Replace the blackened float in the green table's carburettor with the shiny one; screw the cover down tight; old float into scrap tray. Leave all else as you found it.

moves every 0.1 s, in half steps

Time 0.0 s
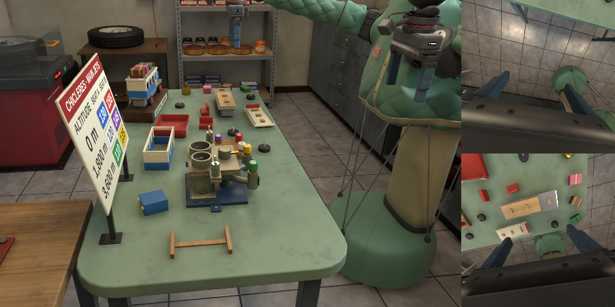C528 R503567586500600500488500599110e531528709 L596565453500600500488500599110e723500446

R502498503 L502496503
B500502500
B501507500
R502496499 B502513500
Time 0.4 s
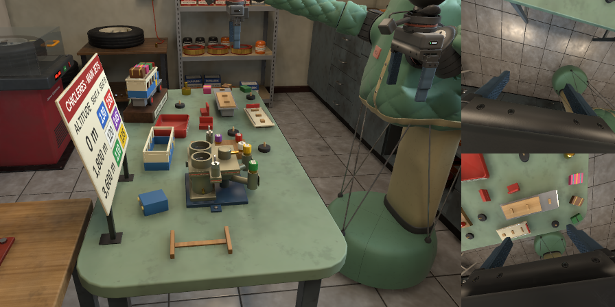C528 R503567585500600500488500599110e531529707 L597565451500600500488500599110e723501445

B502520500
B503526500
B504533499
B504538499
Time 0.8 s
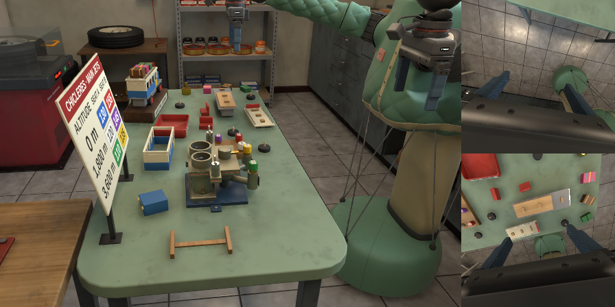C528 R503567572500600500488500599110e531528696 L596565438500600500488500599110e723501434

B505543500
B506545500
B506550500
B506552499
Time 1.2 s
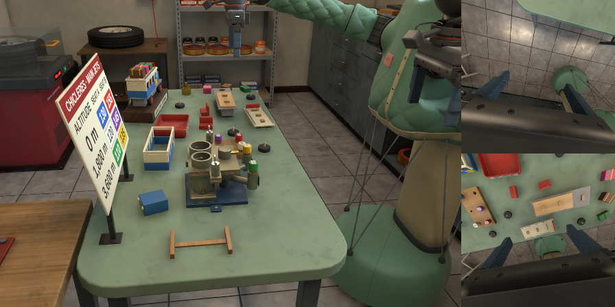C528 R503567552500600500488500599110e531528677 L596565418500600500488500599110e723501414

B506553499
B506552500
B506552500
B506552500
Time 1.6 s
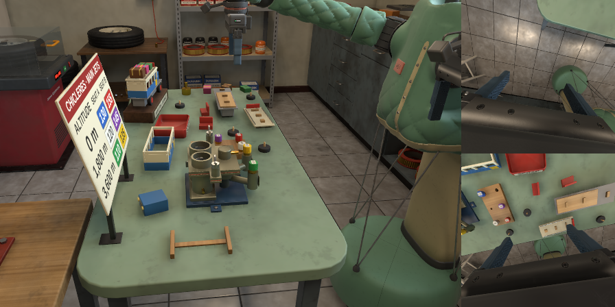C528 R503567530500600500488500599110e531528654 L596565396500600500488500599110e723500391

B505550500
B505546500
B505541499
B505537500
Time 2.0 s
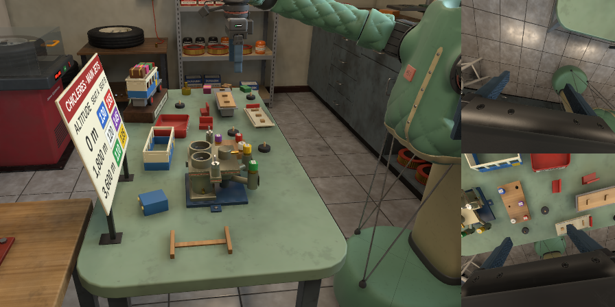C528 R503567510500600500488500599110e532528635 L596565376500600500488500599110e723500371

B504531500
B503525500
B502518500
R503496505 B501512500
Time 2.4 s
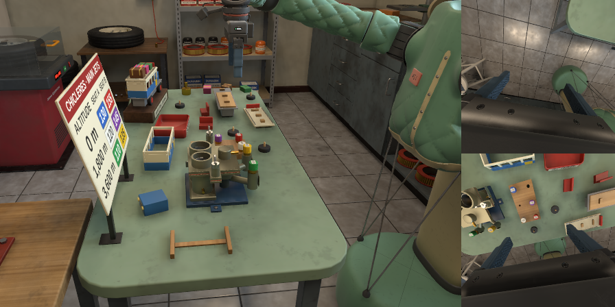C528 R503567500500600500488500599110e532529623 L596565366500600500488500599110e723500360

B500505500
L502496503
hold
hold
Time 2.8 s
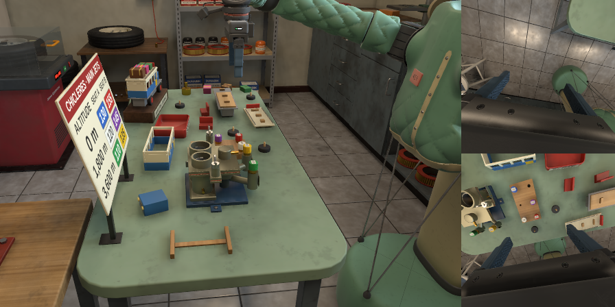C528 R503567500500600500488500599110e532529622 L596565366500600500488500599110e723500358

hold
hold
hold
hold
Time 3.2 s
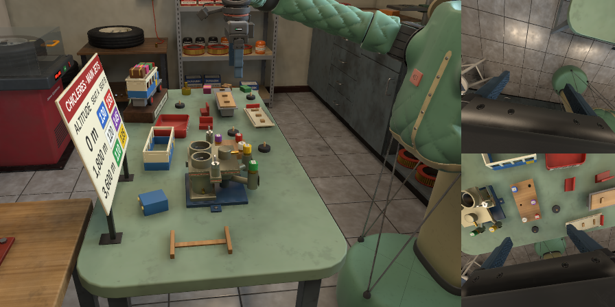C528 R503567499500600500488500599110e532528622 L596565365500600500488500599110e723501358

L485498513500506500460
L461504525500512500460
L437510535500518500460
L421510544500524500460
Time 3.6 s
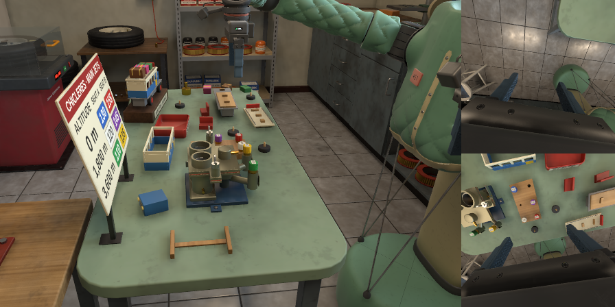C528 R503567500500600500488500599110e532529622 L586567371500600500499500600070e713504353

L425508543500522500460e399532454
L437506540501520502462e408540460
L443504538500518503500e412546462
L445504537500518503500e414524475
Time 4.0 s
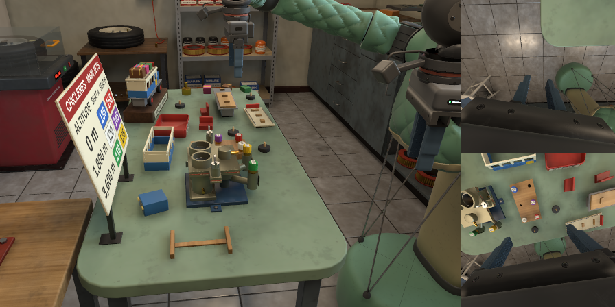C528 R503567500500600500488500599110e532528622 L571569379500600500514500599032e695511344

L446506534500518500500e422470501
L446506534500518500500e425436522
L441504537501518502500e420440522
L436504541500520503500
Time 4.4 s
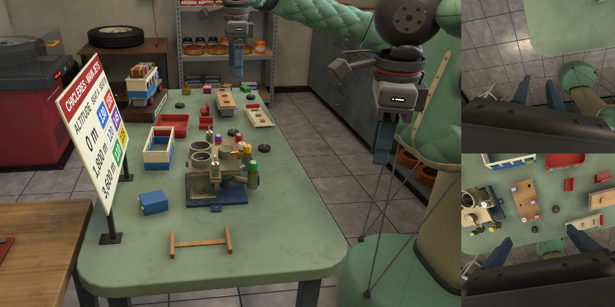C528 R503567500500600500488500599110e532528622 L558571386501600500527500596032e680502347

L430508540500520503500
L424510545501524502500
L416510550500526500500
L409510552500528500500
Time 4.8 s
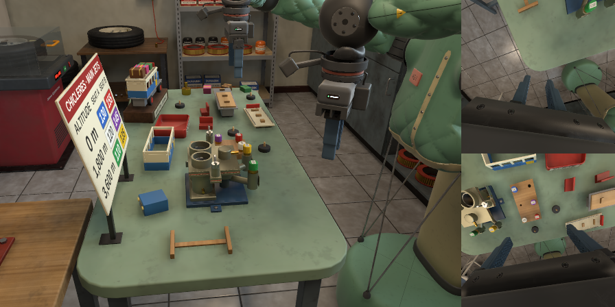C528 R503567500500600500488500599110e532528622 L543573394501600500542500591032e660493352

L403510557501530502500
L404510558501528502500
L403510557500528503500
L405510556500530503500
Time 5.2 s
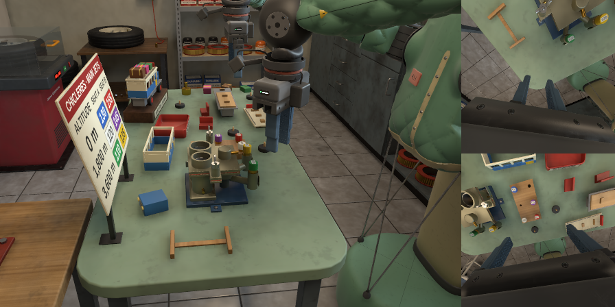C528 R503567500500600500488500599110e532528622 L519577407501600500562500578032e636488361

L405510556500530503500
L406510554501528502500e383516546
L406510554501528502500e386532540
L424514545500528503500e403548522
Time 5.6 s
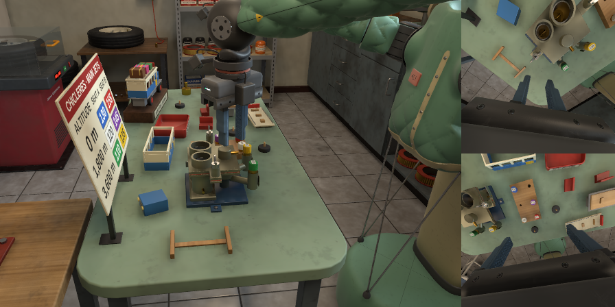C528 R503567500500600500488500599110e532528622 L499580418501600500578499563032e614490369

L447518533500526503500e424548515
L470524519498526501500e445538512
L485526510500526500500e460530509
L496518505501518502500
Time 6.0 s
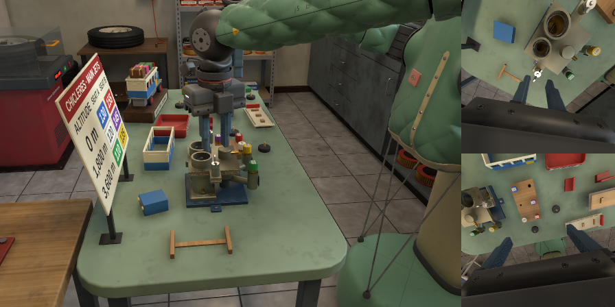C528 R503567500500600500488500599110e532528622 L493586421500600500588499547032e605497371

L501506502
hold
hold
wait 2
L504496502
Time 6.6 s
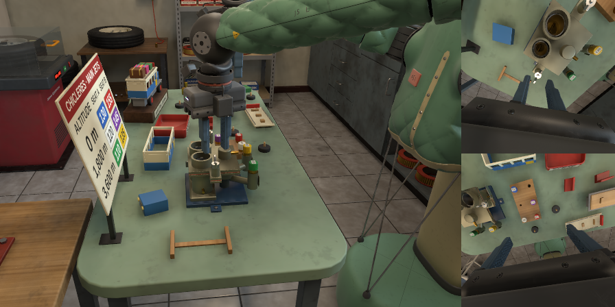C528 R503567500500600500488500599110e532528622 L493586421500600500589500546032e605497370

L505494504
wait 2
L501496502
hold
L501504502
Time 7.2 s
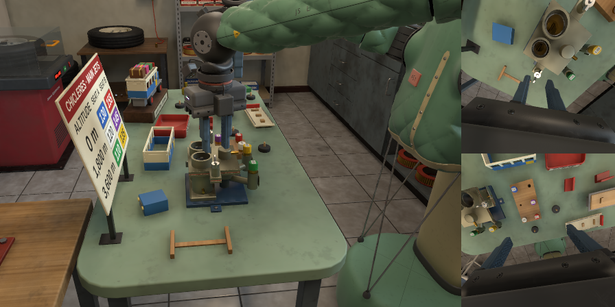C528 R503567500500600500488500599110e532528622 L493586422500600500589500546032e605497370

L501516502
L501526502
L501530502
L501530502497502500500
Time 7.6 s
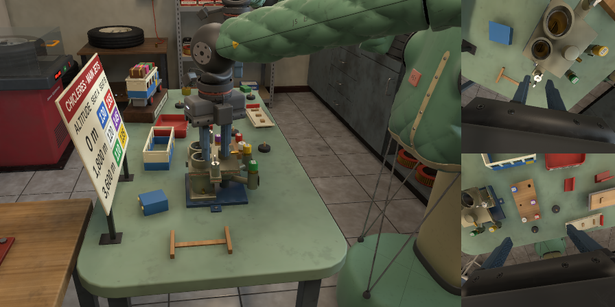C528 R503567500500600500488500599110e532528622 L493592421500600500589500546032e604499370

L501524502
L501512502500500500500
hold
hold
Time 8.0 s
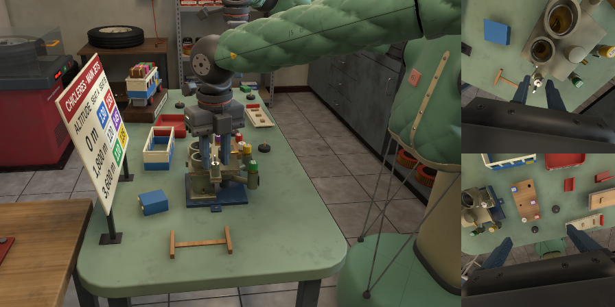C528 R503567500500600500488500599110e532528622 L492596421500600500589500546032e602500370

L502496503500500500468
hold
hold
hold
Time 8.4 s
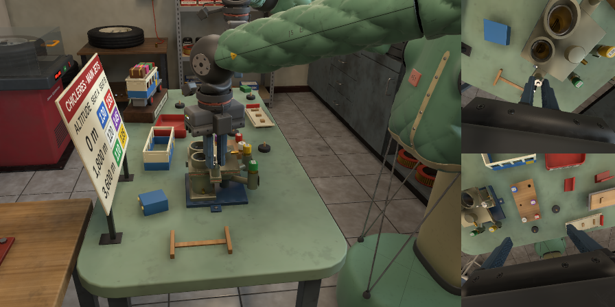C528 R503567500500600500488500599110e532528622 L492596421500600500589500546015e602500370

L501496502498490501500
L501496502498454501500
L501496502500416500500
L501496502500400500500
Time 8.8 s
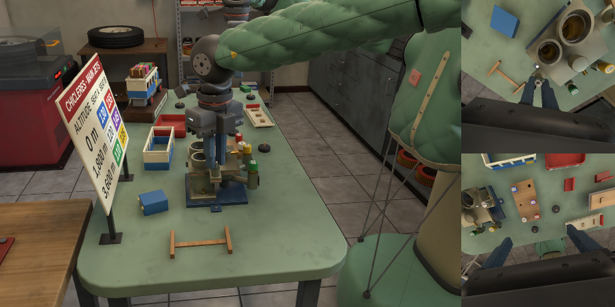C528 R503567500500600500488500599110e532528622 L492596421500600500570500572015e602497372

L501496502500406500500
L501496502500442500500
L502496503500480500500
hold
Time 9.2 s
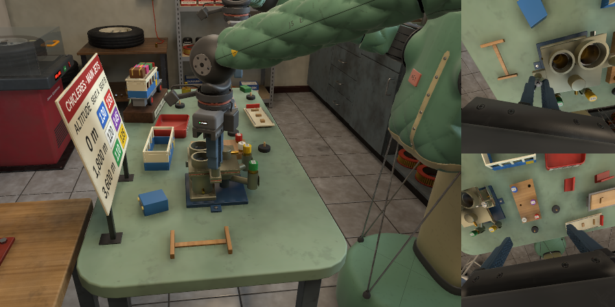C528 R503567500500600500488500599110e532528621 L492596421500600500532500595015e602493376

hold
L503496500500500500517
hold
hold
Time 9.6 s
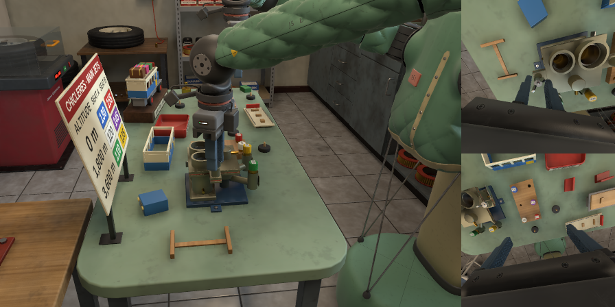C528 R503567500500600500488500599110e532528622 L492596421500600500532500595032e602493376

L502496503
hold
L504488509500504500500e484514502
L509482513500508500500e489522491
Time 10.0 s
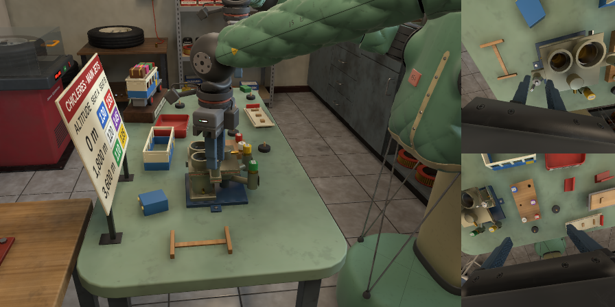C528 R503567500500600500488500599110e532528622 L493594422500600500534500594032e602493375

L520486508500510500500e497530478
L530492501500512500500e502526479
L531496505500512500500e502516489
L526496516498510501500e494508499
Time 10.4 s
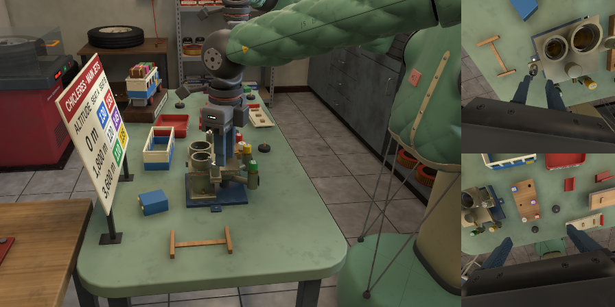C528 R503567499500600500488500599110e532528622 L498593423500600500542500591033e606496370

L515496524500510500500
L505496528500510500500
L494496529500512500500
L484496526500512500500
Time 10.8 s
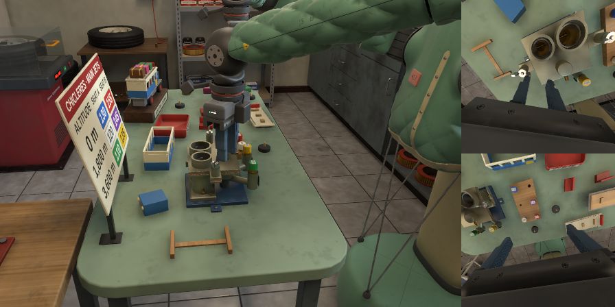C528 R503567500500600500488500599110e532528622 L498593428500600499549500587033e605495371

L477496519500510500500
L472496513500512500500
L476496500500512500500
L480498490500510500500
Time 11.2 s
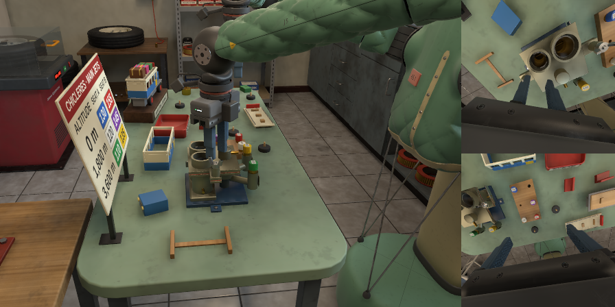C528 R503567500500600500488500599110e532528622 L492593429501600499556500583031e600496374

L490496483500510500500
L497496475501510502500
L509496471501510502500
L520496473500512500500
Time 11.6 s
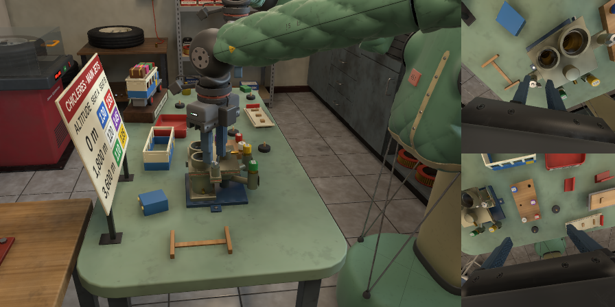C528 R503567500500600500488500599110e532528621 L492593424500600500562500578032e601499371

L528496480498512501500
L532494487498510501500
L532494497500510500500
L527496507499510498500
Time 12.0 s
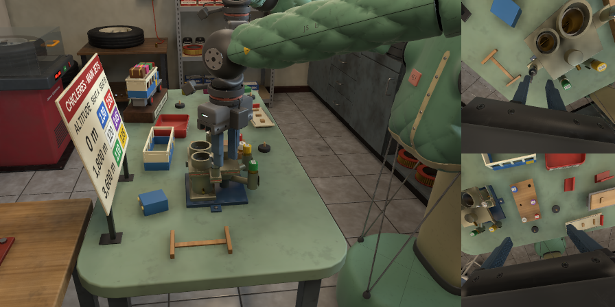C528 R503567500500600500488500599110e532528622 L498593421500600500568500573033e607500367

L520498518499510498500
L513496525500510500500
L502496530500512500500
L493494532500512500500
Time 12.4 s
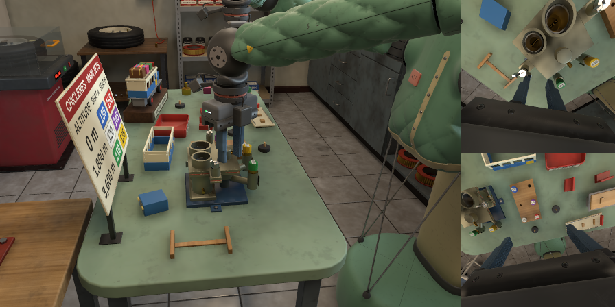C528 R503567500500600500488500599110e532528622 L500593426500600499574500567033e607499368

L484496526500510500500
L477496523500512500500
L475498510500512500500
L479496498500510500500
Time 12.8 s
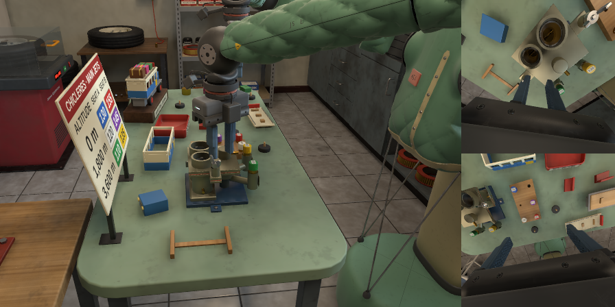C528 R503567500500600500488500599110e532528622 L495593429501600499579500561031e602499371

L485496486501510502500
L489496478501512502500
L499496471500512500500
L508496470500510500500
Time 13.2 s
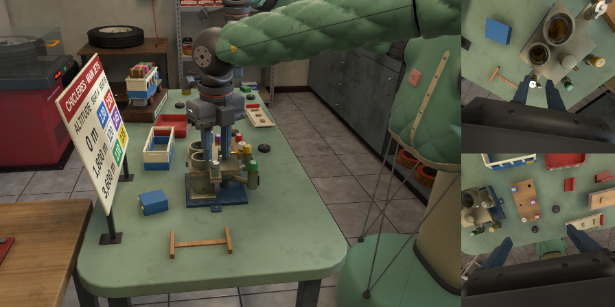C528 R503567500500600500488500599110e532528621 L493593424500600500584500554032e602501369

L519496472500510500500
L527498476498510501500
L530496486498510501500
L529494499500510500500
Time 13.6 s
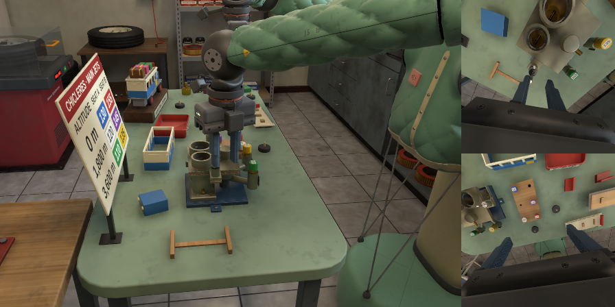C528 R503567500500600500488500599110e532528622 L498593419500600500588500548033e607503365

L523496511500510500500
L518496522499510498500
L511496529499510498500
L502496533500512500500
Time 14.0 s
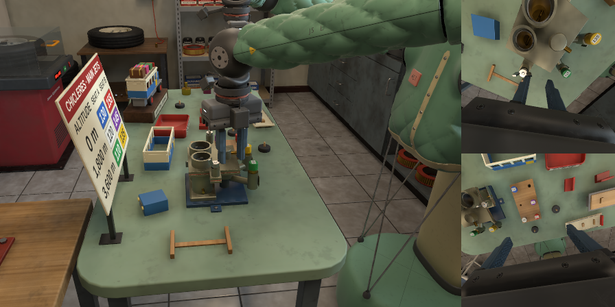C528 R503567500500600500488500599110e532528622 L501593423500600499591500541033e608502364

L493496532500512500500
L488496531502512499500
L479496522502512499500
L477498506500512500500
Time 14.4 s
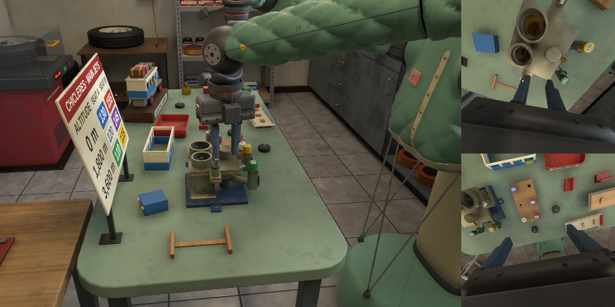C528 R503567500500600500488500599110e532528622 L497593428501600499594500533031e604502368

L480498492500510500500
L483496483501510502500
L490496473501510502500
L500496468498510501500
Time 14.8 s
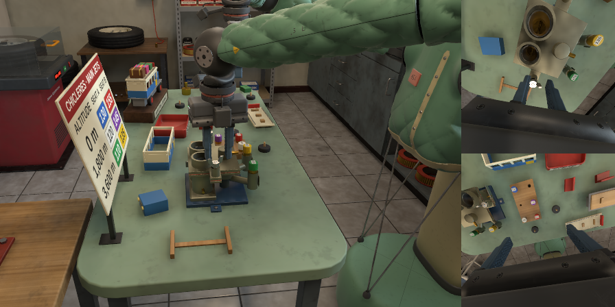C528 R503567500500600500488500599110e532528621 L494593423500600500597500525032e603504367

L510496469498510501500e502506496
L516496471500510500500e505504494
L524496478500512500500
L527496490498512501500
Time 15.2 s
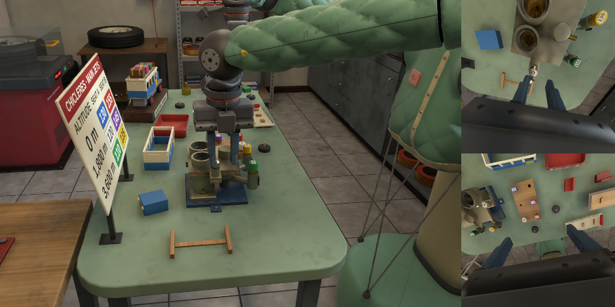C528 R503567500500600500488500599110e532528622 L497593418500600500599500517033e607504364

L527496503498510501500
L525496514499510498500
L519496523499510498500
L509496530500510500500
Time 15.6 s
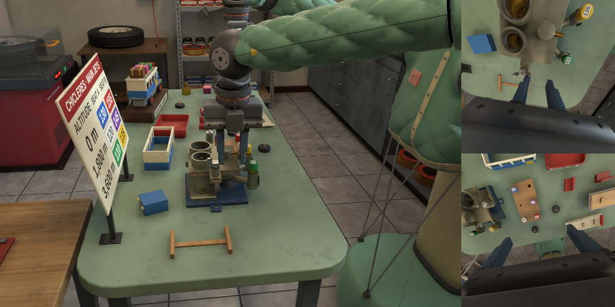C528 R503567500500600500488500599110e532528622 L501593420500600499600501510033e610504363

L500496532500510500500
L496496535502512499500
L486494525500512500500
L480496514500512500500
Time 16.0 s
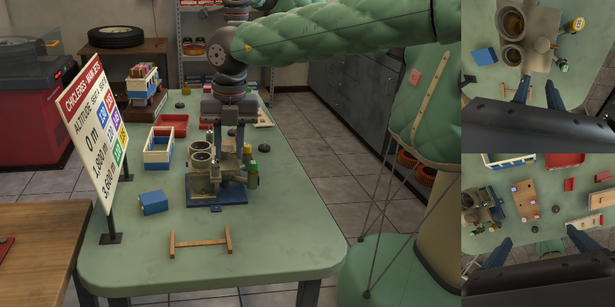C528 R503567500500600500488500599110e532528622 L499592426500600499600500502031e606503365

L478498501500512500500
L476498490500510500500
L481496480501510502500
L487496475501514502500
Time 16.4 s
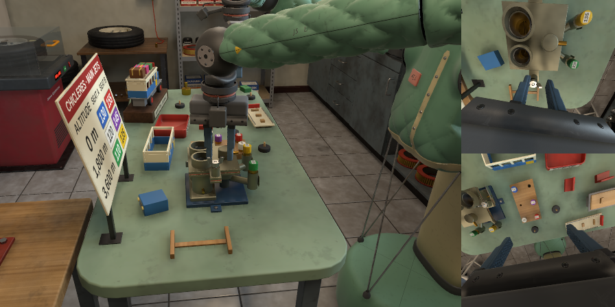C528 R503567500500600500488500599110e532528622 L494593423500600500600500493032e604504366

L490500483500524500500
L489504495498532501500
L494506502498536501500
L500504503500534500500
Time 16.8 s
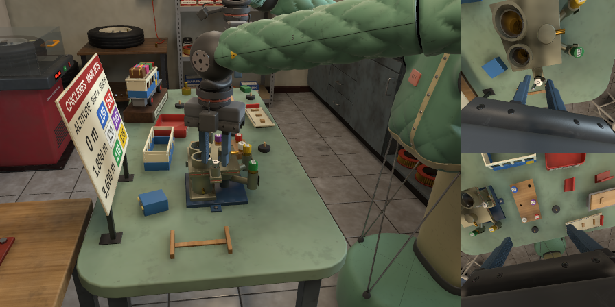C528 R503567500500600500488500599110e532528622 L492594421500600500595500469032e603507365

L502502503500520500500
hold
hold
L503496500500500500468
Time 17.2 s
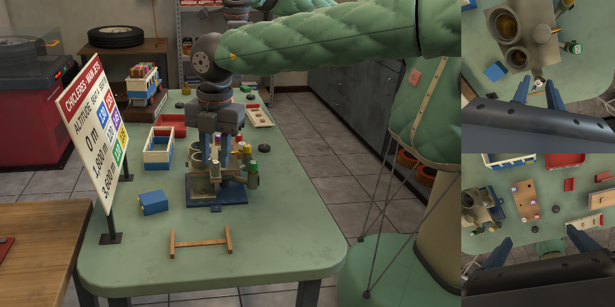C528 R503567500500600500488500599110e532528622 L492595421500600500593500464032e602508365

hold
L501496502
hold
hold
L501496502498474501500
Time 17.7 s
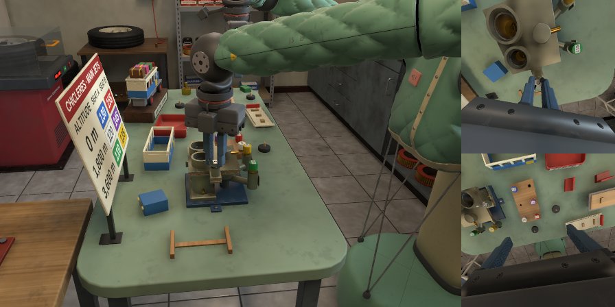C528 R503567500500600500488500599110e532528622 L493595421500600500593500464015e603508365

L501496502498432501500
L501494502500406500500
L501494502500400500500
L501494502498396501500e483482524
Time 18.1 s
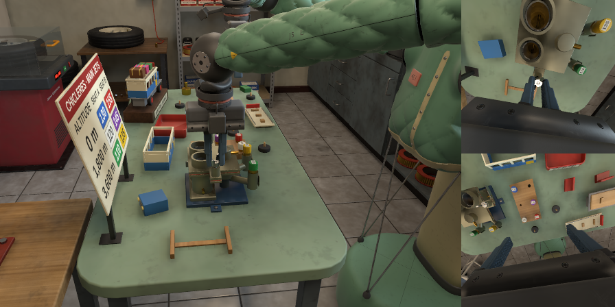C528 R503567500500600500488500599110e532528622 L493595421500600500597500524015e603503368

L501492502498396501500
L501492502500402500500
L502490503500406500500
L502488503500424500500e482488520
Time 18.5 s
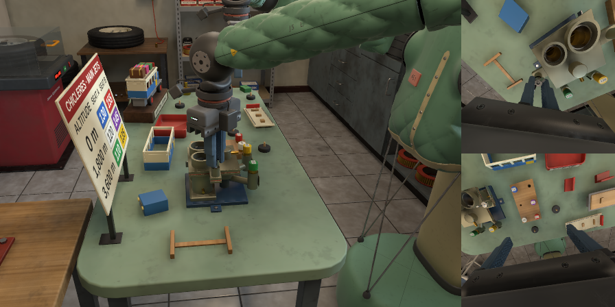C528 R503567500500600500488500599110e532528622 L492594421501600500562500579015e603496372

L502488503498450501500e484514502
L501488502500474500500e485524493
L503488500e484518499
L502490503500498500500e485510506
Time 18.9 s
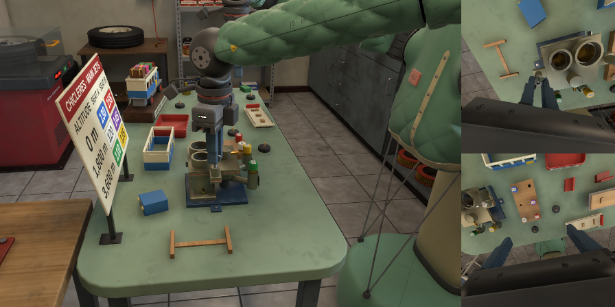C528 R503567500500600500488500599110e532528622 L492592421501600500533500594015e603497371

L502494503
hold
hold
R502498499500502500460 L504494502
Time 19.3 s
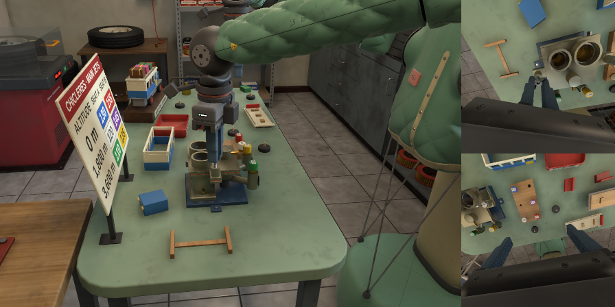C528 R503567500500600500488500599110e532528622 L492592421500600500533500594015e603497371

R496504483500512500460 L507478500
R490508468500524500460 L515468494500498500500
R485512459500534500460 L541484475500488500500
R483514456500538500460 L569512458500480500500
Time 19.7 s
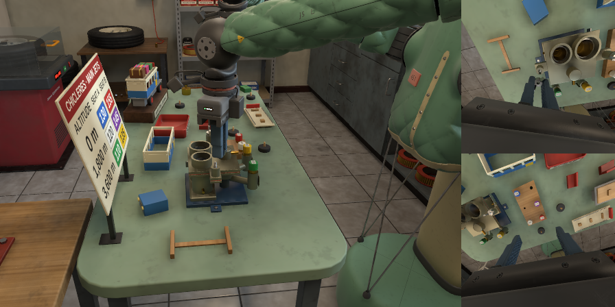C528 R501569493501600501504499600067e530528615 L497589419500600500529500596015e608496369

R483514456498538501500 L583528451500478500500
R485514454498536501500 L586534451500476500500
R483514456500538500500 L581546455500472500500
R481512457500538500500 L570558460500472500500
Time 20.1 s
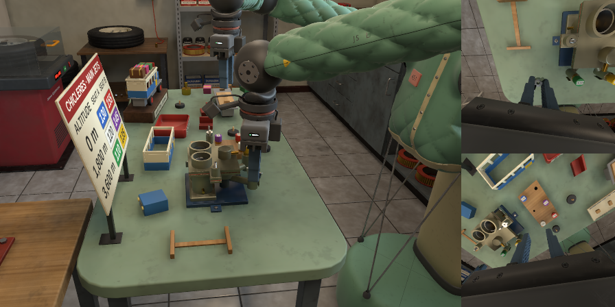C528 R497572483501600500532499595032e528528605 L514597408500600500511500599015e623500358

R480514455500538503500e491502440 L547580474500472500500
R482514454500536503500e493502439 L523590488500474500500
R483514456498536501500e493506439 L509582496499478498500
R481516457498538501500 L503564500500484500500
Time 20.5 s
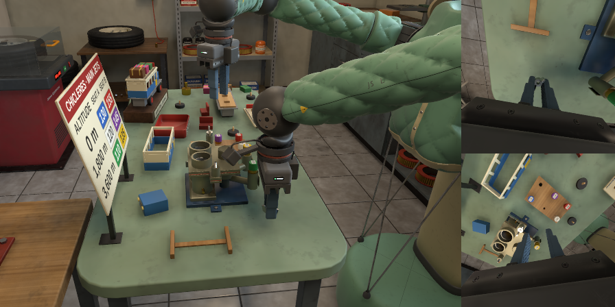C528 R492576473500600500557499582032e528528595 L520616404500600500492500600015e624505355

R483512456498538501500 L502544503
R486512456500536500500 L504524502500496500517
R488518462500538500500 L502508503
R491526470498536501500
